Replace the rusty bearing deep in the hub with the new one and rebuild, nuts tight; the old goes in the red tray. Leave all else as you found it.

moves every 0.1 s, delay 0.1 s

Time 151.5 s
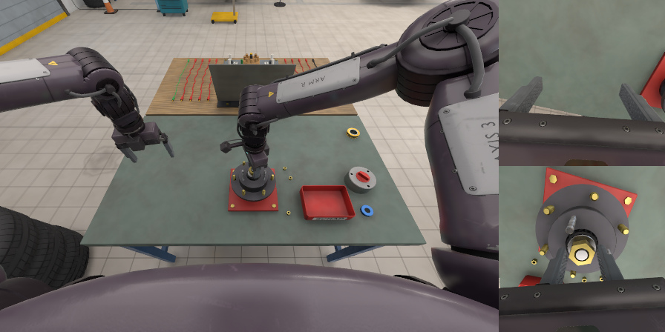C555 R502634342500600500477500597042e558524310 L419619345500600500598500518110e385526282 E500555

R501500499500555500500
R500499499500555500500
R501499499501555500500
R501500499501555500500
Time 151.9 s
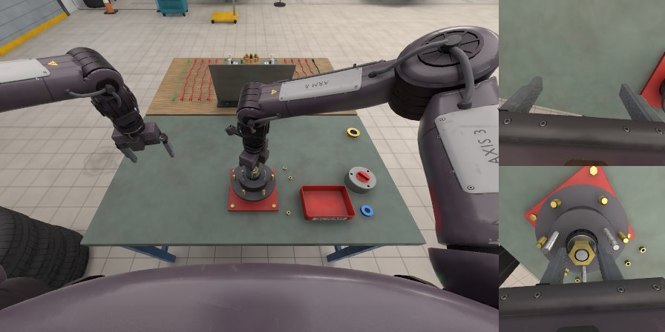C555 R502634342500600500557500582042e562532312 L418619345500600500598500518110e385526282 E500555

R501500498500555500500
R501499498500555500500e500510502
R501499499500555500500e497503501
R501499499500555500500e497498500
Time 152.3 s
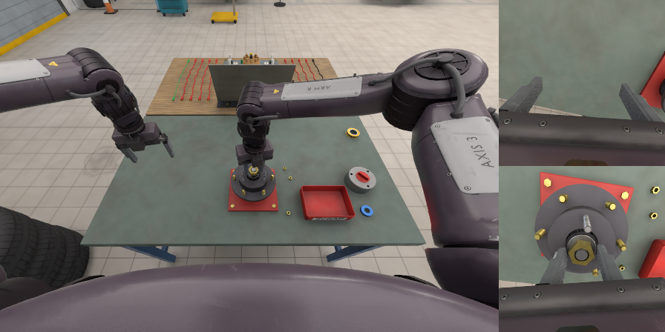C555 R502634342500600500599500513042e565538313 L418619345500600500598500518110e385526282 E500555

R501500499500555500500e499500500
R501499499501555500500e499500500
R501499499501555500500e497503501
R501499499500555500500e497499500
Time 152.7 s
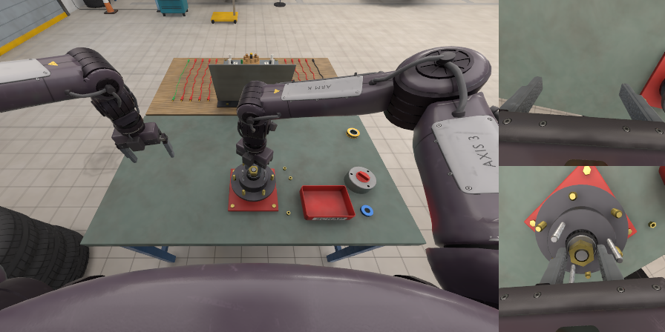C555 R502634342500600501576500435042e565537313 L418619345500600500598500518110e385526282 E500555

R501500498500555500500
R501499498500555500500e497503501
R501499499500542500460
R501499499500520500460
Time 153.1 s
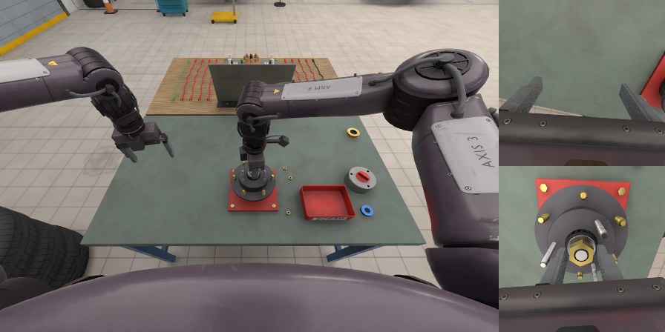C555 R502634342500600500505500400042e565538313 L418619345500600500598500518110e385526282 E500555

R501500498500505500460
hold
R501499499500500500500
R501499499500500500468
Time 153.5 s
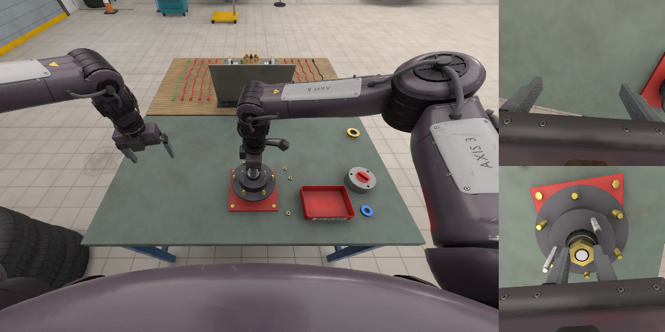C555 R502634342500600500495500400031e565539313 L418619345500600500598500518110e385526282 E500555

hold
hold
R501499499500488500500e495496500
R501499499500465500500
R501499499500450500500
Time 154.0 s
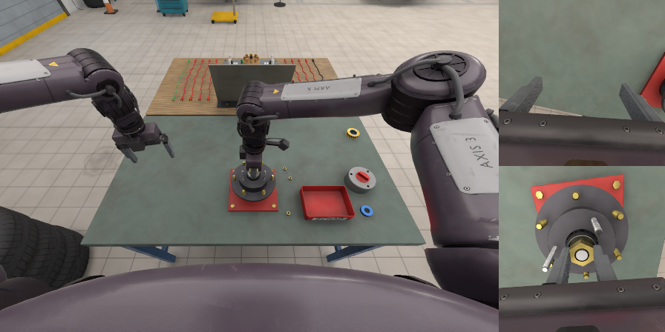C555 R502634342500600500502500400031e565538313 L418619345500600500598500518110e385526283 E500555

R501498499500446500500e491485498
R501498499500445500500
R501498499500446500500
R501498499500446500500e490483496
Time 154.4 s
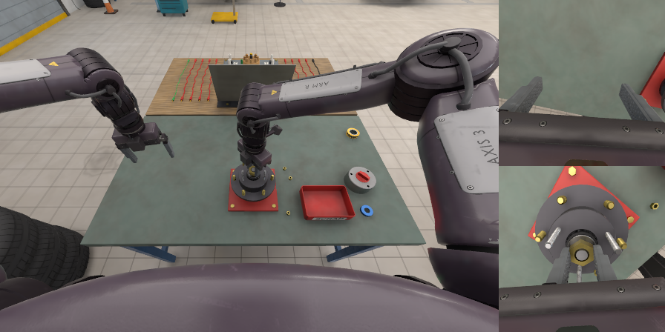C555 R502634342500600500573500431031e562532312 L418619345500600500598500518110e385526283 E500555

R501497499499445500500
R501497499499445500500
R501497499500445500500
R501497499500445500500e492493498
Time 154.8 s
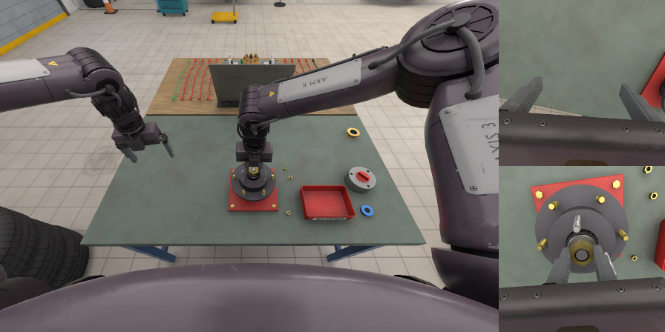C555 R502634342500600500600500507031e559524310 L418619345500600500598500518110e385526282 E500555

R501496499500446500500e497499500
R501496499500445500500e496497499
R501496499500445500500e496498499
R501496499500445500500e498500500
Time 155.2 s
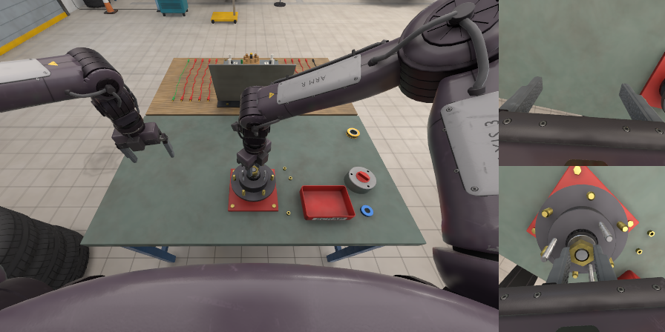C555 R502634342500600500562500579031e557522309 L418619345500600500598500518110e385526282 E500555

R502496499500446500500e499502501
R502499498500458500500e500505502
R501500498500480500500
R501500499500495500500
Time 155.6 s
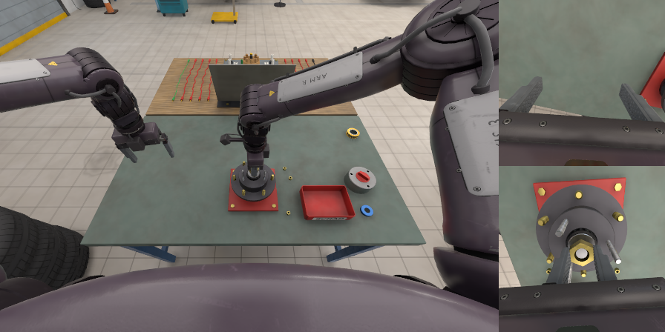C555 R502633342500600501491499600031e558522309 L418619345500600500598500518110e385526283 E500555

hold
hold
R501491498
R501483498
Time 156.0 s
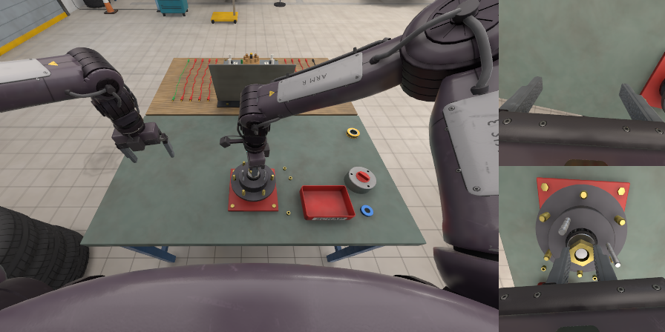C555 R502633342500600500486500599031e558522309 L418619345500600500598500518110e385526282 E500555

R501474499
R503470499500501500500
R509476500500506500500
R519487502499511500500
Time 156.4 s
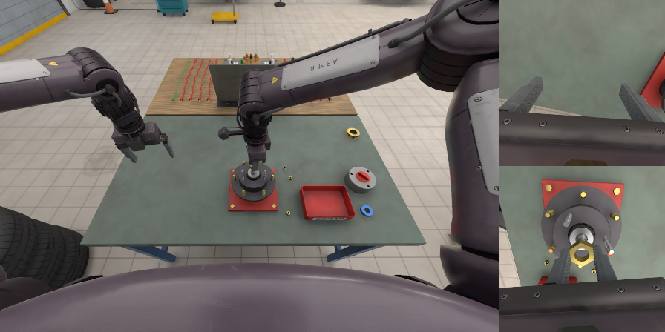C555 R502623342500600501487499599031e560516306 L418619345500600500598500518110e385526282 E500555

R534498505499514500500
R547507508500516500500
R554515509500516500500e538517499
R555519509500515500500e541528500
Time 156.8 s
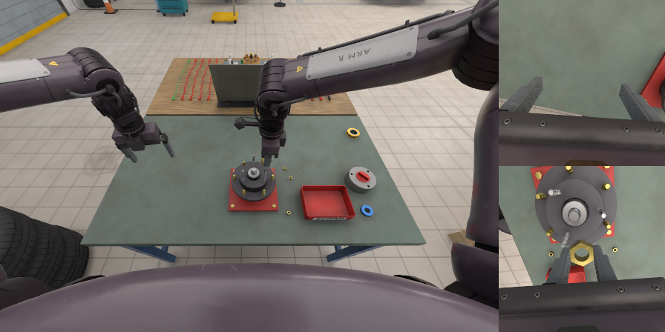C555 R516621345500600500507500600031e571516305 L419619345500600500598500518110e386526283 E500555

R555522508500514499500e538530498
R554523508500513499500e536529494
R553525509500513500500e532527492
R553526509501513500500e528527491
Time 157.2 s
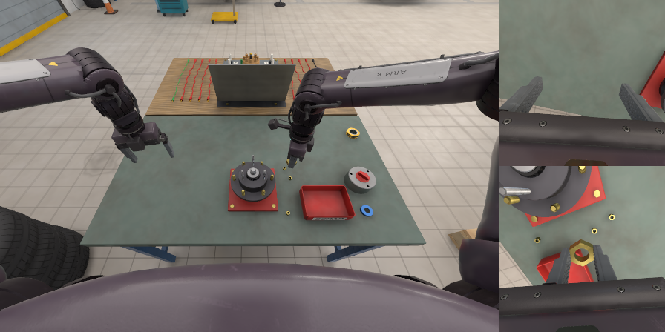C555 R539631349500600500529500596031e588528303 L418619345500600500598500518110e385526282 E500555

R553527508501513500500e522526492
R552529508500513500500
R550530509500513500500
R548532509501514499500e511526495
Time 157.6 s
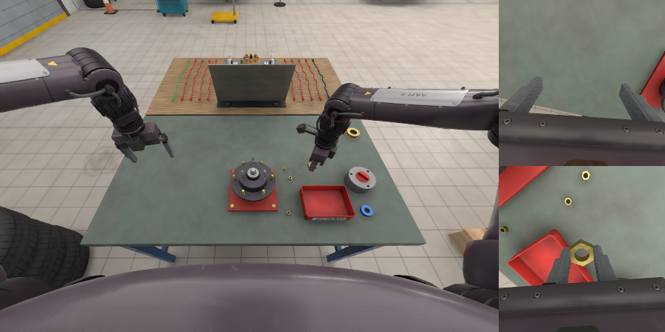C555 R563644353499600500547501588031e599538298 L418619345500600500598500518110e385526282 E500555

R545534507501515499500
R540536505500514500500
R526531504501512500500
R513526502501509500500
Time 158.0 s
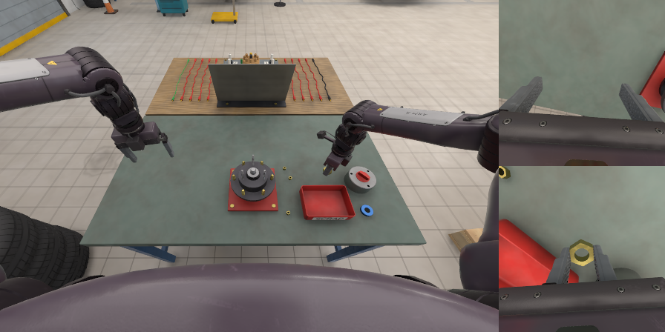C555 R583659357500600500565501576031e603549297 L418619345500600500598500518110e385526282 E500555

R505519501500505500500
R501512499500502500511
R499506498
R499501499
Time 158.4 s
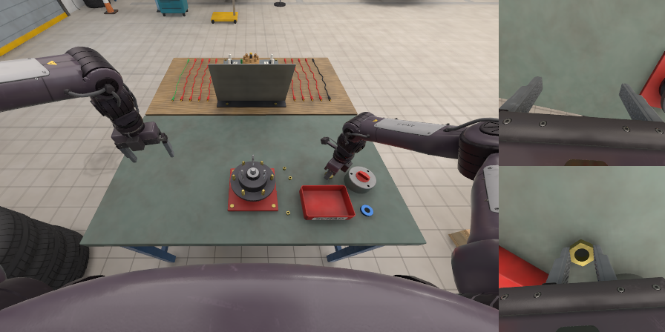C555 R586668358500600500572500569031e601555298 L418619345500600500598500518110e385526282 E500555

hold
hold
hold
hold
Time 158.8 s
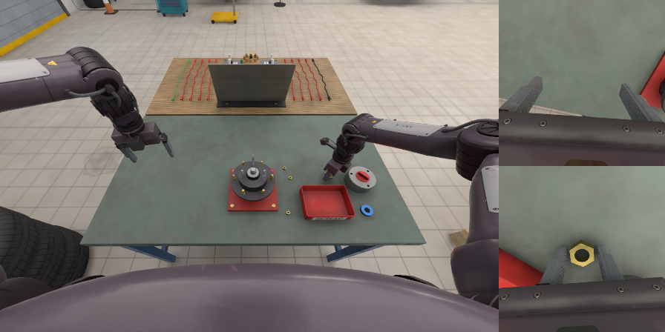C555 R586669358500600500572500569042e601555298 L418619345500600500598500518110e385526282 E500555

hold
hold
hold
hold
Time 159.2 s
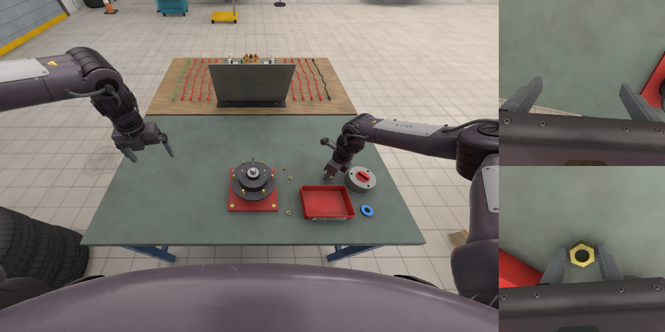C555 R586669358500600500572500569042e601555298 L418619345500600500598500518110e385526282 E500555

R499499499
hold
hold
hold
R499486498500500500520
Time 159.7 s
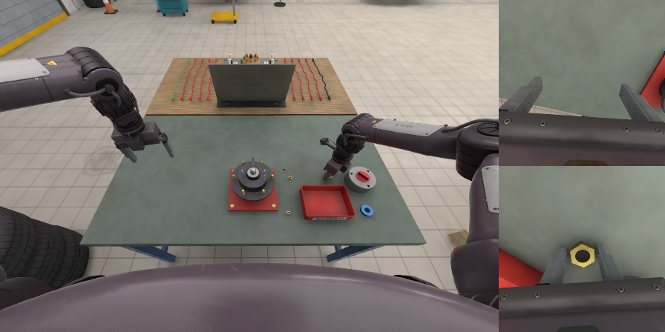C555 R586669358500600500572500569042e601555298 L418619345500600500598500518110e385526282 E500555

R497472498500499500500
R489462497501498500500
R478458494500496500500
R465458492500496500500
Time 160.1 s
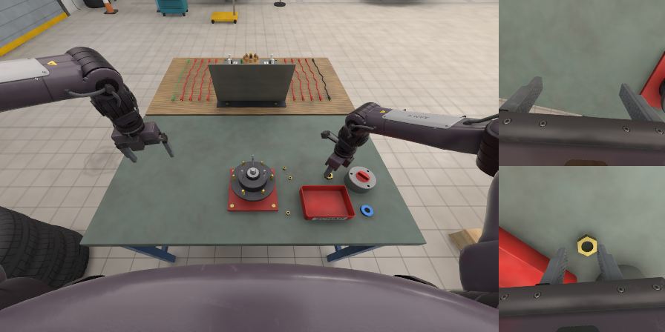C555 R582656357500600501570500571049e604549296 L418619345500600500598500518110e385526282 E500555

R456460491500496500500
R451465490499495500500
R448467490499495500500
R447470489500496500500e479485514
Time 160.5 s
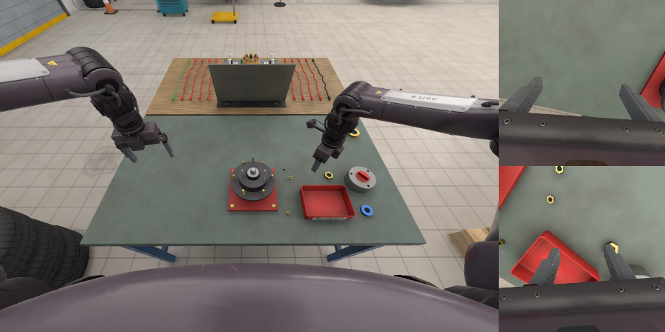C555 R563640353500600500565500576062e603542296 L418619345500600500598500518110e385526283 E500555

R446472488500496500500
R446474488500496500500e470482516
R445476489499496500500e466481516
R444478489500496500500e463485516
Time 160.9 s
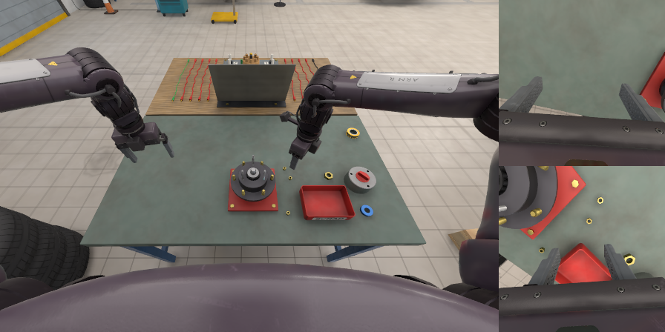C555 R539628349500600501560500580062e593534302 L418619345500600500598500518110e385526283 E500555

R443480488500496500500e460482513
R444483488500495500500e456484512
R446487489500495500500e457491510
R456496490500495501500
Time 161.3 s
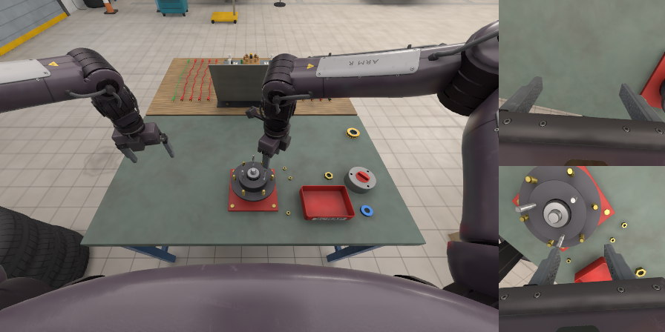C555 R514620344501600500555499584062e577527307 L418619345500600500598500518110e385526283 E500555

R469505492500496501500
R484513496500497501500
R496516498
R501511499
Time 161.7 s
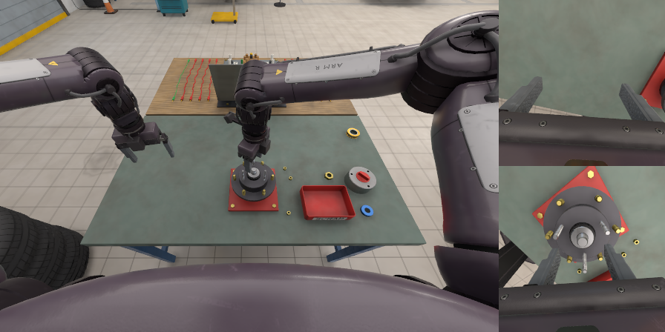C555 R502623342500600500550500587062e565528310 L419619345500600500598500518110e386526283 E500555

R501503499500500500500
hold
hold
hold
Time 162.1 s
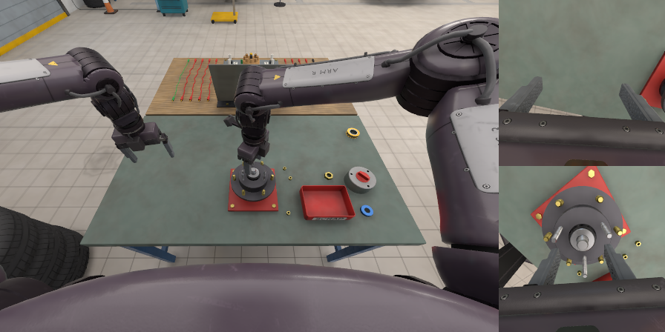C555 R502625342500600500550500587062e564529311 L418619345500600500598500518110e385526282 E500555

hold
R503500499
hold
R502499499
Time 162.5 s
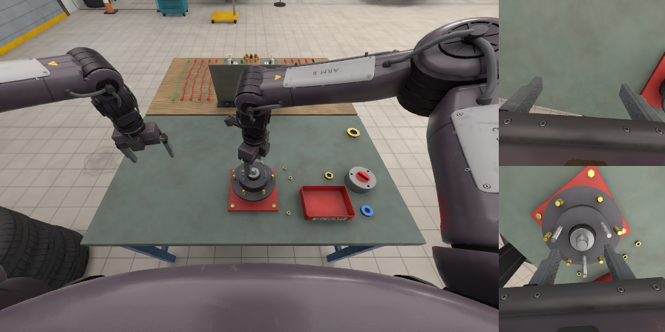C555 R502625342500600500550500587062e565529311 L418619345500600500598500518110e385526282 E500555

hold
hold
R501511499
R501522499
R501527498
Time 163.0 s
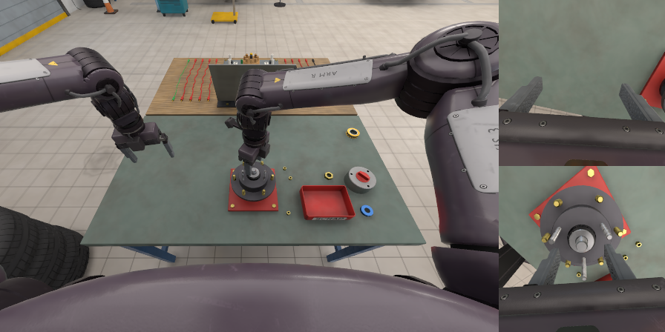C555 R502629342500600500550500587062e565530311 L418619345500600500598500518110e385526283 E500555

R500525499
R501520499
R501514499
R501507499
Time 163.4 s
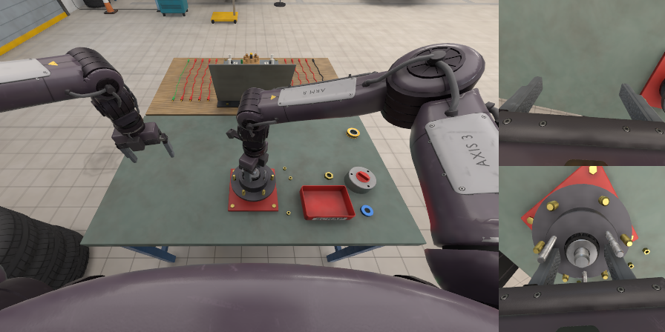C555 R502639342500600500550500587062e563537313 L418619345500600500598500518110e385526282 E500555

hold
hold
R501499499500500500460
R501499499500500500460
R501499499500500500460
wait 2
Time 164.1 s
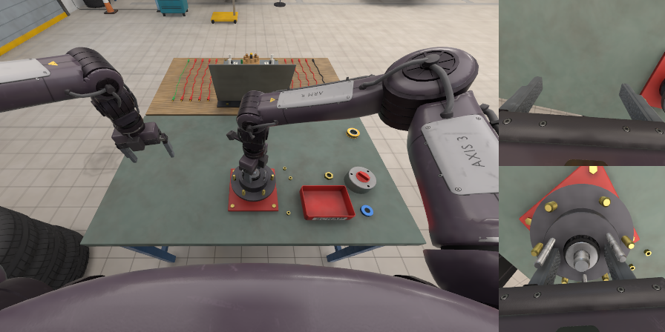C555 R502640342500600500550500587061e562538313 L418619345500600500598500518110e385526282 E500555

R501499498501500500460
R501499498501500500490
R501499499500500500490
R501499499500500500490
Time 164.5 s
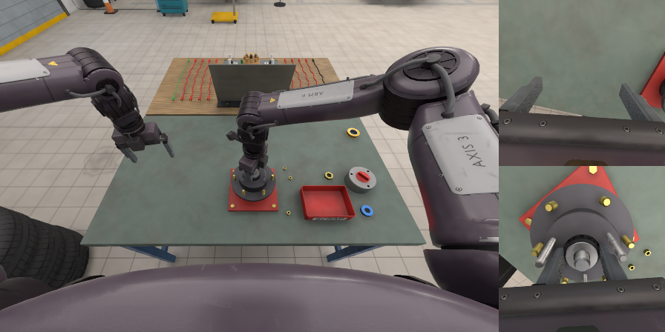C555 R502640342500600500550499587048e563538313 L418619345500600500598500518110e385526282 E500555

hold
hold
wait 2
R501492499
R501483499
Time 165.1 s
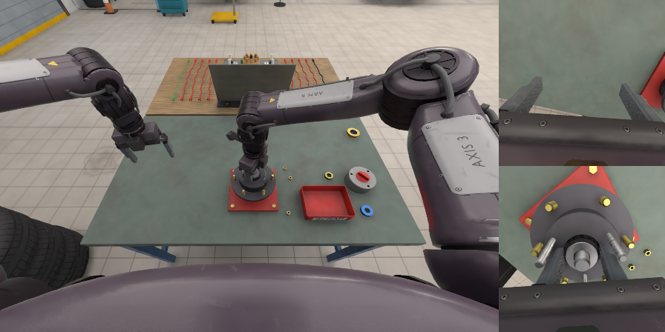C555 R502640342500600500550499587048e562538313 L418619345500600500598500518110e385526282 E500555

R501475499
R501469498
R501466498
R502466499
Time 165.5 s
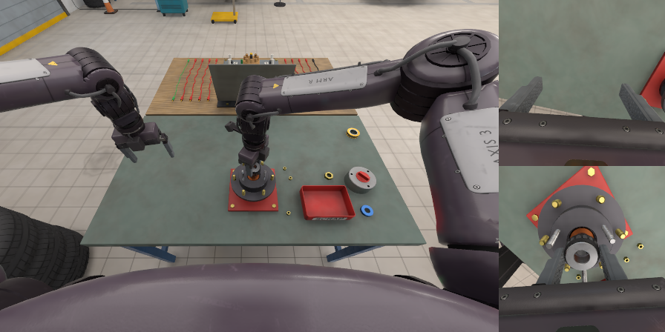C555 R502628342500600501550499587048e564532312 L418619345500600500598500518110e385526282 E500555

R505473500499499500500
R509481501499497500500
R516489504500497500500
R524496506501497501500e513495496
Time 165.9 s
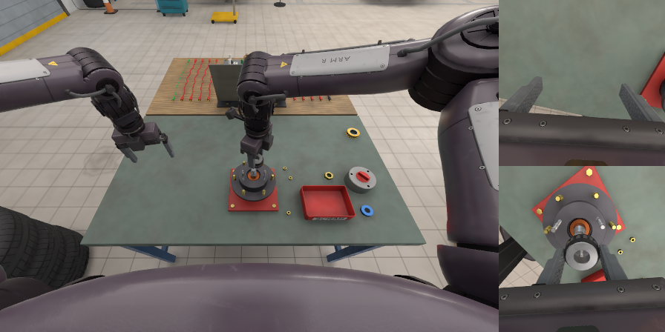C555 R505618343500600500547500588048e567526310 L418619345500600500598500518110e385526282 E500555

R531504507500496501500
R535509508500496500500
R537514509500497500500
R536517509500497500500
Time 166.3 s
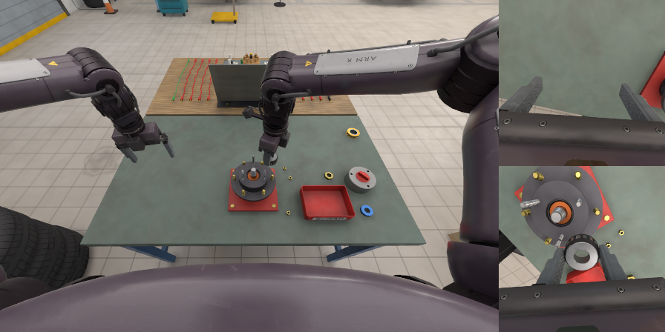C555 R518621347500600500543500590048e575525307 L418619345500600500598500518110e385526283 E500555

R535518509500496500500
R535519509500496500500
R535521508500497500500
R533522508501497500500
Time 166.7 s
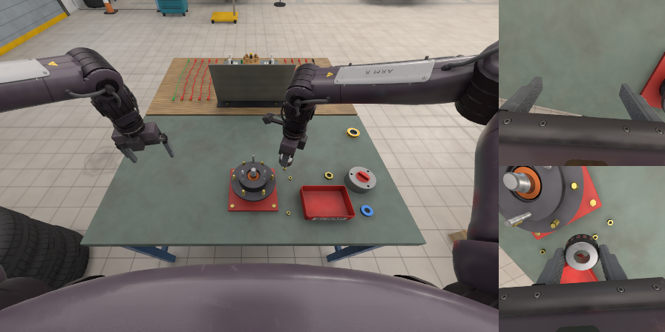C555 R533630351500600500538500593048e583529305 L418619345500600500598500518110e385526282 E500555

R533523508501497500500
R532523508500497500500
R531525507500497500500e508520500
R529526507500497500500e508523500
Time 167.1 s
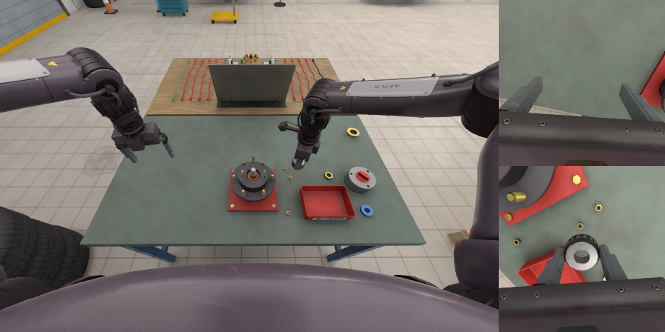C555 R547641355500600500533500594048e589534304 L418619345500600500598500518110e385526282 E500555

R528528507500497500500e507525500
R527528507501497500500
R523529505501497500500
R519529504500497500500
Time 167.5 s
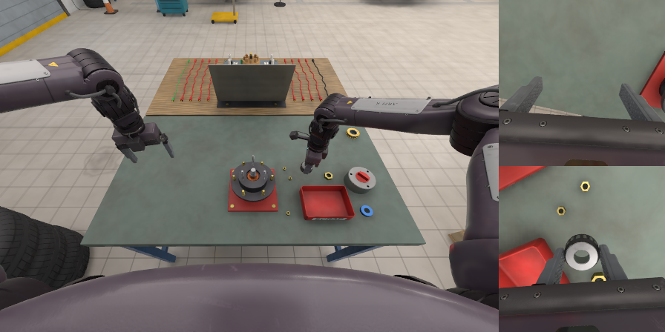C555 R559654359500600500529500596048e593544303 L418619345500600500598500518110e385526282 E500555

R511525502500498500500e495522503
R506520500e497521501
R503516499501499500500
R501512499500499500514
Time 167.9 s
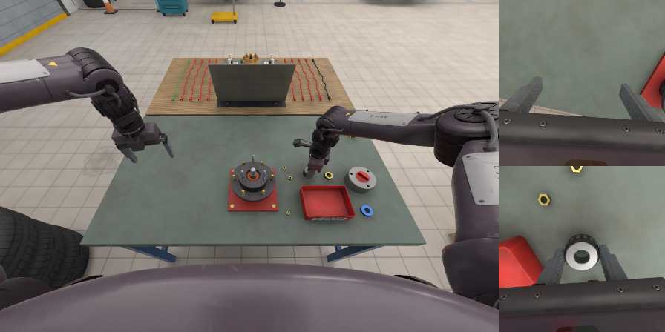C555 R564665360500600500526500596048e592552304 L418619345500600500598500518110e385526282 E500555

R500506499
hold
hold
hold
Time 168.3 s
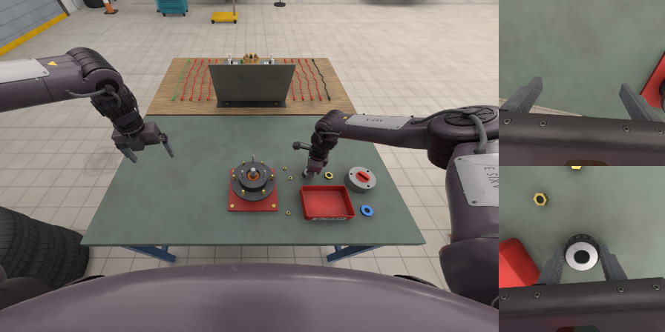C555 R564667360500600500526500597054e591555305 L418619345500600500598500518110e385526282 E500555

hold
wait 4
R499499498
hold
R500499499
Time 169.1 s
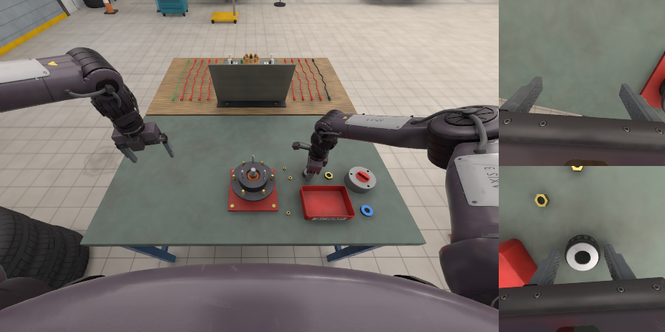C555 R563667360500600500526500597062e591554304 L418619345500600500598500518110e385526282 E500555

hold
hold
R500488499 L505499499503509501460
R499475498501500501468 L512498500506519501460
R494467496502498504500 L528497499509530500460e499503500
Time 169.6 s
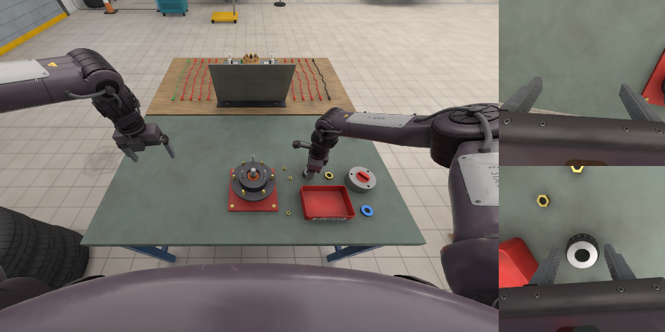C555 R563664360500600500526500597062e591553304 L420619345500600503600500508110e385526282 E500555

R487465493502496507500 L545496498511537498500e500505502
R475461489502495510500 L558495498511540496460
R466459486502494512500 L564496499511540495460
R461458484501494512500 L567498498510540493460
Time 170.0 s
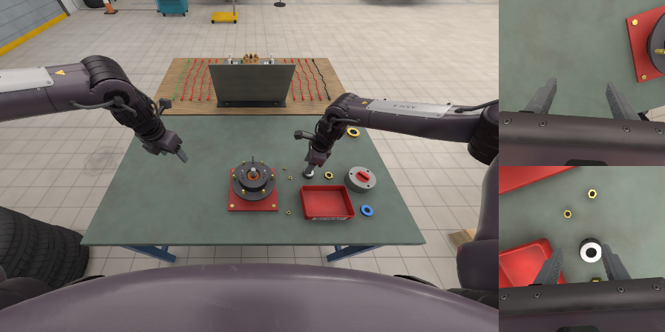C555 R555647357488599503520499598047e599546299 L440617346509598517589500454070e384527282 E500555

R458460482501494511500 L567499497509539492500e512500516
R456461481501494511500 L566501496508540490500e515500518
R455463481501494512500 L564504494506541488500
R454467481501494514500 L555508493504541487500
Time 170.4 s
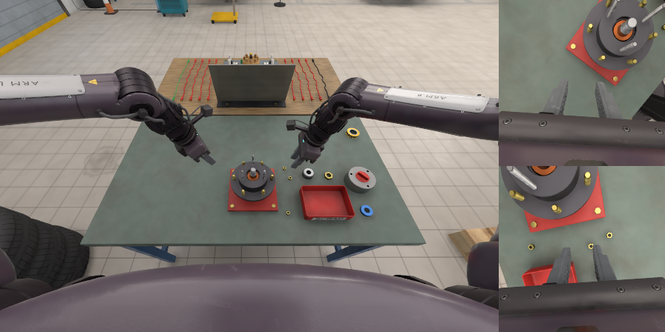C555 R536630349471596504510500599030e604541295 L469618344532593517546500411032e390527289 E500555

R456473481500494514500 L542514494503538488500
R467487485500494512500 L522526496502525492500
R480503491500495510500 L506536498500511496500
R491521495500497506500 L500534499
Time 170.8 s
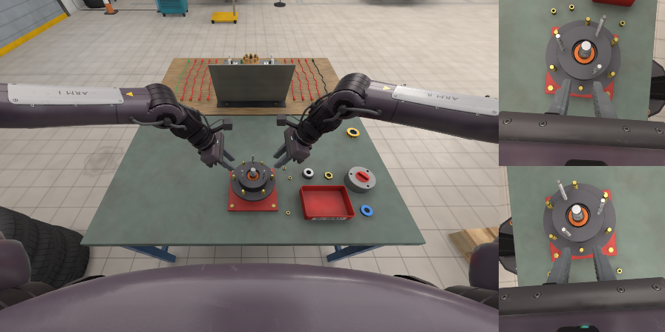C555 R520622343453588501501500600030e606541293 L484627342549587501501500400030e396532297 E500555

R498532498 L499525499
R500530498 L499513499
R500522498
R500511498
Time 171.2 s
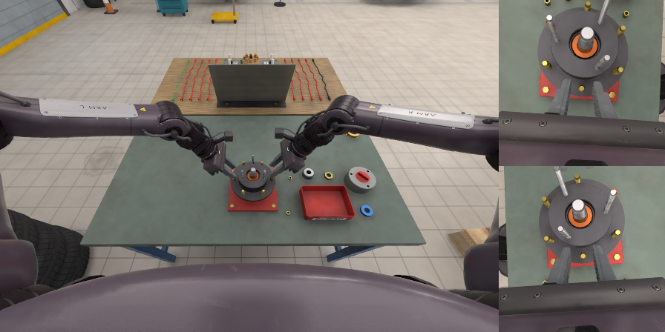C555 R518634342450587500500500600030e606547293 L484636342550587500500499400030e398538299 E500555

hold
hold
hold
hold
R500509500 L501509499e504503504
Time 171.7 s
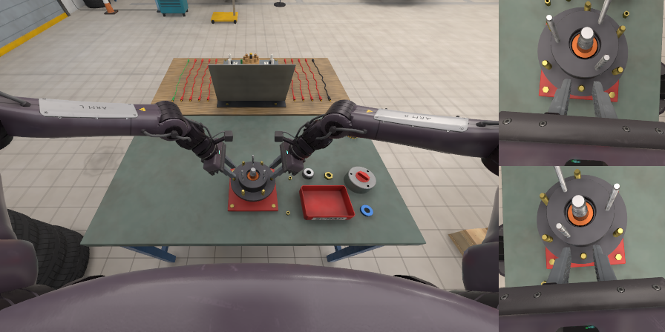C555 R518636342450587500500500600030e606549294 L484636342550587500501499400030e398538300 E500555

R500518500 L502518498e508508507
R500521500 L501521498e506515506
R501519500 L500520499e500521503
R500516498e495505504 L499516499e502517503
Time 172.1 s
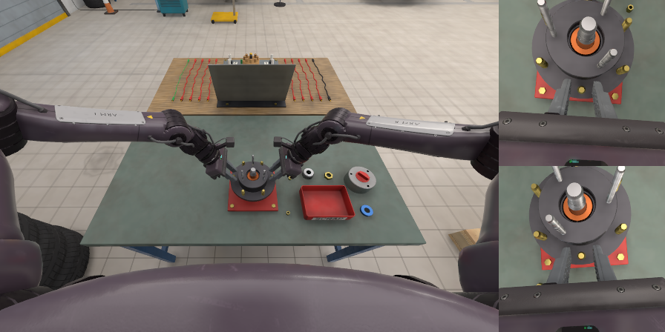C555 R519643343450587500500500600030e604551295 L485643342550587500500499400030e400541301 E500555

R500511498 L499511499e502509503
R500505499 L500506499e503505503
Le503503502
hold
